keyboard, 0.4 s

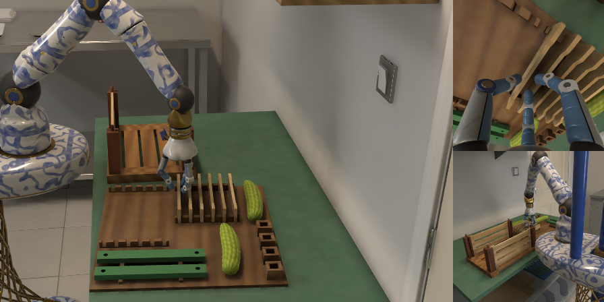R -107 879 1611, -1 100 0, 100 1 7, 26, tips 0 -21 146, 18 10 146, -18 11 146. Base. Camera 956, 1 43 90, 100 -2 0

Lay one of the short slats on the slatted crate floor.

> f25
